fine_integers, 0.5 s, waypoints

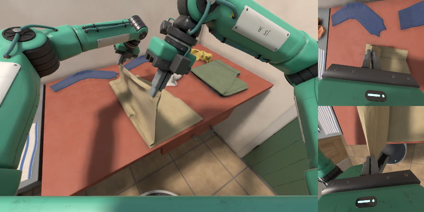R 391 10 1081, -24 41 -88, 43 -77 -47, 2. L 763 207 956, 12 56 -82, 44 -77 -46, 4. Base. Head 0 48. Camera 135 0 1311, 67 0 -75, 0 -100 0
39131,1004,108067,-25725,-6716,1746,250,76278,20730,95589,-25072,-5407,-3259,419,0,0,0,-15,8387

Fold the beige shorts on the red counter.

41145,-2702,105786,-25140,-6559,1960,0,76886,19365,94422,-24652,-5162,-3315,203,3,-1,-4,-27,8387
